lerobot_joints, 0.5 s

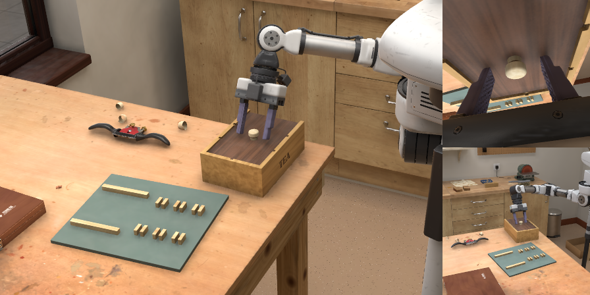R joints 63 85 -80 105 113 -88 -62, 697 2 96, -12 46 -88, -97 -25 0, 60. Torso joints 671. Base. Camera -347 1106 992, 62 -59 -52, -72 -70 -6
{"j1.pos": 63.2, "j2.pos": 84.9, "j3.pos": -80.0, "j4.pos": 104.6, "j5.pos": 112.9, "j6.pos": -87.8, "j7.pos": -61.7, "grip.pos": 54, "t1.pos": 670.8, "forward.pos": 0.0, "left.pos": 0.0, "turn_left.pos": 0.0}

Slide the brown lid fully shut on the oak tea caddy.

{"j1.pos": 62.5, "j2.pos": 88.9, "j3.pos": -74.6, "j4.pos": 101.5, "j5.pos": 117.8, "j6.pos": -92.5, "j7.pos": -61.1, "grip.pos": 54, "t1.pos": 673.4, "forward.pos": 0.0, "left.pos": 0.0, "turn_left.pos": 0.0}
